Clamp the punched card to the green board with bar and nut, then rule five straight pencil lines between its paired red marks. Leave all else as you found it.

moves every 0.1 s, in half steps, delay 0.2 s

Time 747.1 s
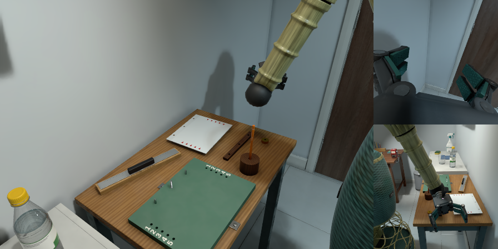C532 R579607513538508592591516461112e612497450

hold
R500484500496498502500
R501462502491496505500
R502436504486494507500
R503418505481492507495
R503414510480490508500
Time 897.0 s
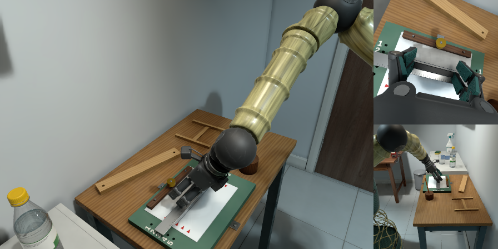C532 R495632385454582534559500581089e597535443

R518500487
R515502489
hold
hold
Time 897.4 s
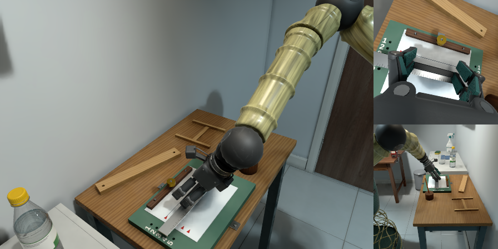C532 R498631382454582534559500581089e598534443

hold
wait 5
R502500499
R504502498
R502506499
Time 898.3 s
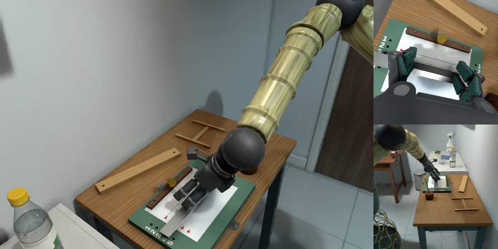C532 R499631382454582534559500581089e598534443

R500508500
R500510500
R502510499
R501510497
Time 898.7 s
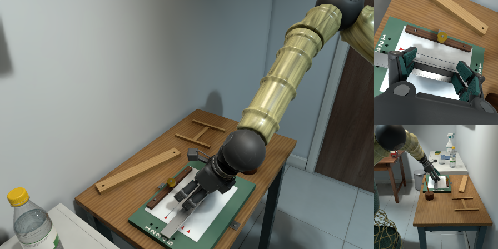C532 R499633382454582534559500581089e598534443

R499506498
R500502500
Re501508508
hold
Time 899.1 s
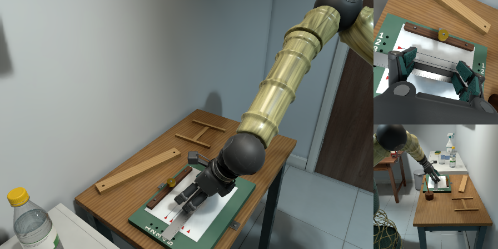C532 R499635382454582535559500581089e597534442

hold
R499500498498500501514
hold
hold
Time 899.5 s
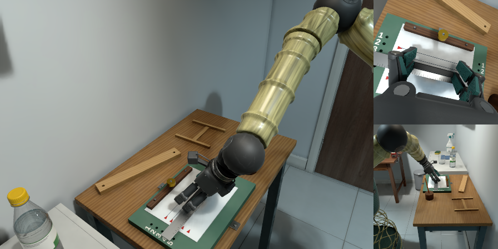C532 R499635382454582534559500580089e597535443

hold
R502492499
R505480498
R506466495
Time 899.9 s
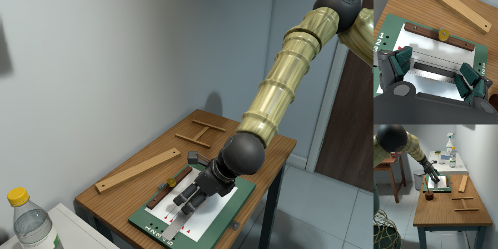C532 R499635382454582534559500580103e597536443

R508456494e515480500
R511446500500498500490e526478508
R517432508499494498500e541472517
R527416521499492498480e558468531
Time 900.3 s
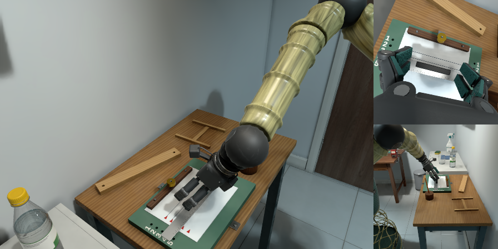C532 R500628381453582534559500581103e600532443

R538406531498488496500e573470544
R548408542498486496490e586474553
R557418549498484496500e594482558
R566430554498484496489e599490565
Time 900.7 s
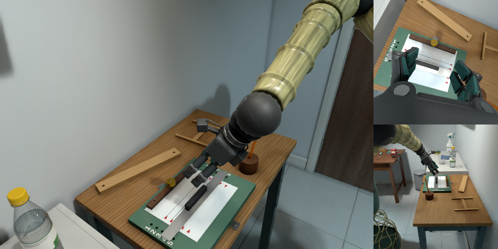C532 R506611385453583531554500584083e612525449

R573440559498484496500e604500569
R579454568498484496489e609510571
R584470570498484496500e612522572
R583488568498484496496e609534571
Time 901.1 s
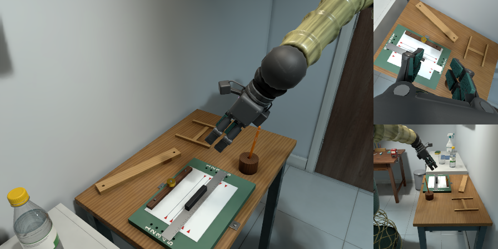C532 R520596396451584524544500590064e633523463

R580506565498484496500e602542566
R567520555498486496500e586544554
R549530540498490496500e559538539
R528526523501494497500
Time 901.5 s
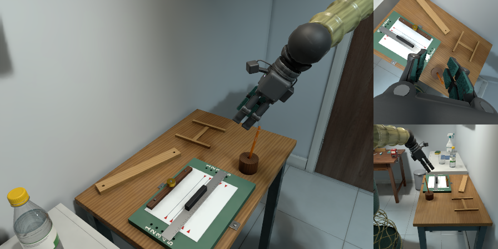C532 R538592411450585517532500595050e657530479

hold
R502502499
hold
hold
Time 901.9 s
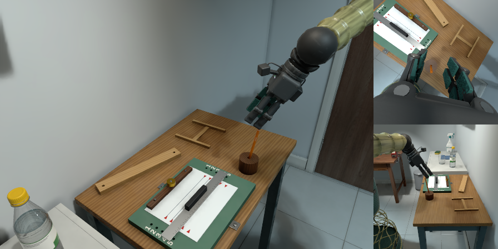C532 R545597417450585514527500596050e666535484

hold
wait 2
R504518498503500507495
R507538497505500515488
R509554496506500519500e502520514
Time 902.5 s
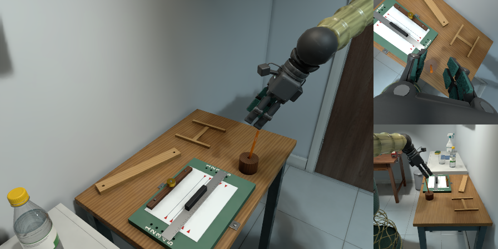C532 R545597417450586514527500596050e666535484

R506562495507500516496e492526517
R499566498505500511500e482526513
R494566501502500504495e474526512
R492566501e470528511
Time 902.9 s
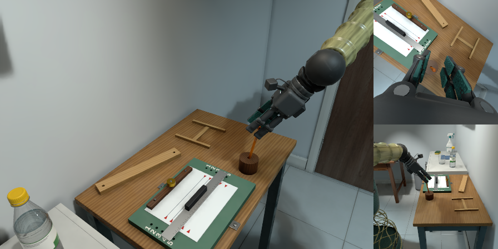C532 R547607416440578518527499596034e666538486

R493566503500500500497e470530511
R493556503e476528511
R495542502e481522506
R497522499
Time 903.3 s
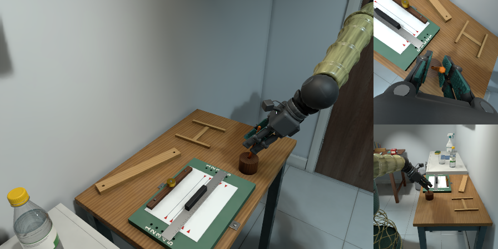C532 R545622416439577519527498596026e660544489

R499506498
hold
R500500500500500500474
hold
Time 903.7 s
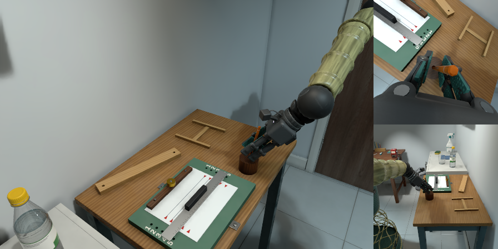C532 R544627417439577519527498596026e657547490

hold
hold
hold
hold
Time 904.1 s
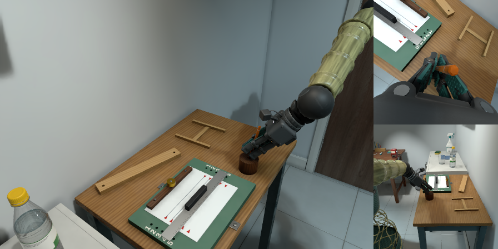C532 R544627417439577519527499596006e657547490

R502476499
R505450498
R508434494e528470489
R507436490e525474491
R488460479497496499500e497480488
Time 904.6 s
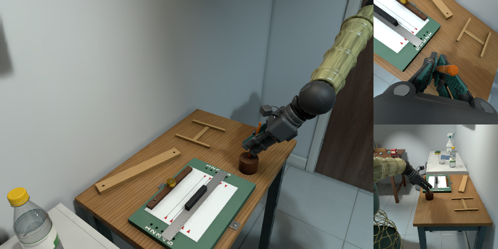C532 R545622417439577519527499596006e660544489

R467484462497492499500e463488486
R447498445497488499500e434492479
R434500431495486498500e421494476
R431498424493484499500e417498472
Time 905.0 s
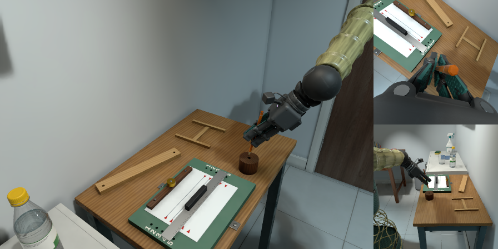C532 R542613412439577516525499597006e659540486

R431498424491484500500e419502471
R431496426491484500500e421506472
R429496425493484499500e421510470
R428498423494484501500e421512466
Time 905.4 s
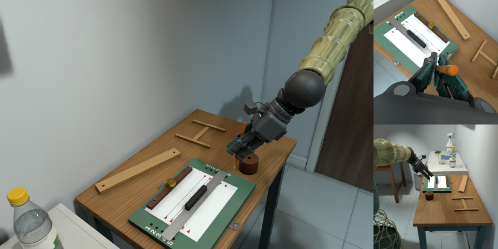C532 R528613396439579506514503599006e641539480

R430498424494484501500e423514467
R431498426493484499500e425516466
R431500426491484500500e427520465
R438506436494486501500e437522467
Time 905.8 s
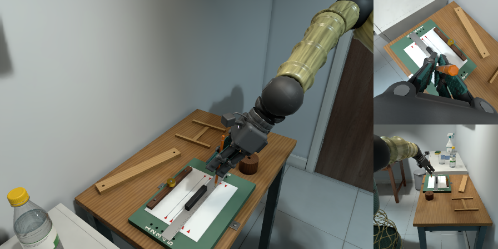C532 R513612380440580495503508600006e624541472

R451514450496490502500e446522472
R461526463e454522477
R470536472498498501500
R475538478
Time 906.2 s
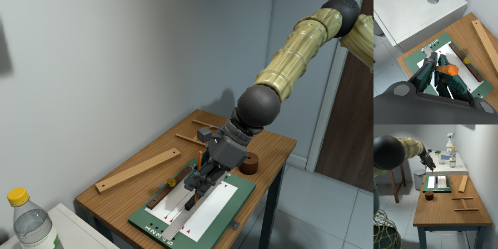C532 R500614366442580486493512599006e609545464

R480530485
R490516493
hold
hold
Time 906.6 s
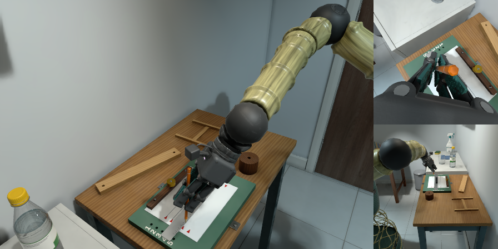C532 R494621362442580485492513599006e602548460

hold
R499500498
hold
hold
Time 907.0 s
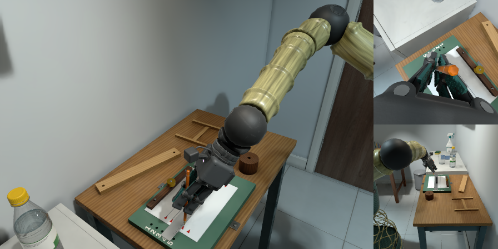C532 R494622361442580485492513599006e602549460

hold
R499508503
R495514504
R494514505
R495508504e495512504
